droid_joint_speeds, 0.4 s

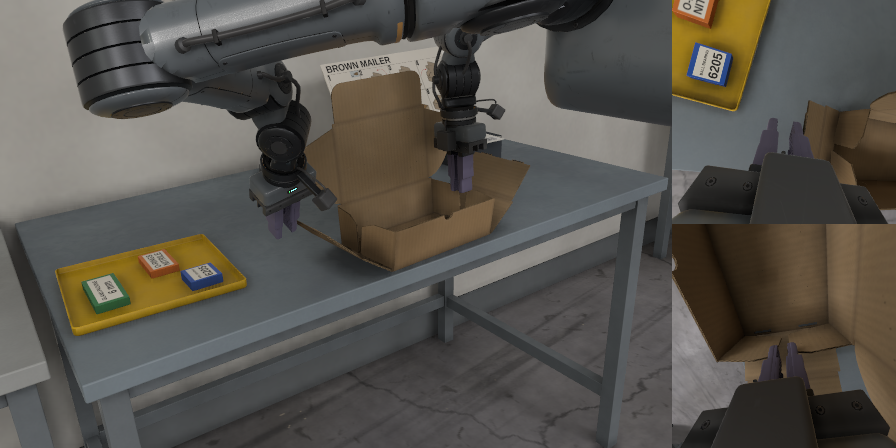R joints 94 22 -118 89 -65 7 64, 493 -137 861, -6 0 -100, 100 4 -6, 11. L joints 72 62 -93 115 -49 -30 135, 500 257 879, 46 -14 -88, 3 -98 17, 18. Torso joints 422. Base. Camera -378 683 1264, 79 -48 -37, -54 -84 -6

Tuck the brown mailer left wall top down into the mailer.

[-0.03, -0.01, 0.01, -0.03, -0.01, 0.00, -0.02, 0.87, -0.02, -0.01, -0.01, -0.02, 0.04, -0.01, -0.03, 0.80, 0.002, 0.000, 0.000, 0.000]
